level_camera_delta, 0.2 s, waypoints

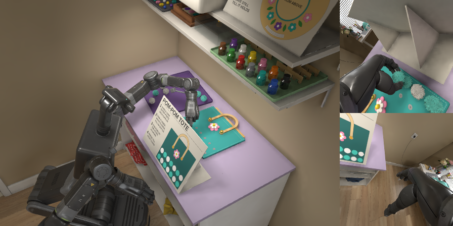R -156 1016 620, 0 100 0, 100 0 -6, 96, tips 15 -12 123, 21 106 124, 4 106 125, -13 107 122, -28 104 102. L 75 1169 1171, -1 100 0, 1 0 100, 28, tips 15 -26 124, 24 -69 125, 5 -70 125, -10 -43 56, -22 -42 51. Base. Camera 2060, -2 68 73, 100 3 0

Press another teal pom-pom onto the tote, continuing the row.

R499500500500500500500 L527501452499508499485t502468488i498516495m500517493r500500500l501501501 B500500500
